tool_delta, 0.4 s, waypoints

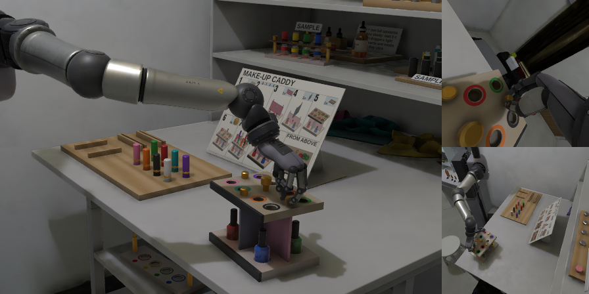R 138 411 1015, 2 100 0, 76 -2 -65, 8, tips 13 28 104, 20 50 105, 5 48 105, -9 36 47. Base. Camera 1327, 1 30 96, 100 -2 0

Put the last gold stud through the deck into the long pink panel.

R500500499500500500507t500496500i500505500m500505501r500499501 B500500500
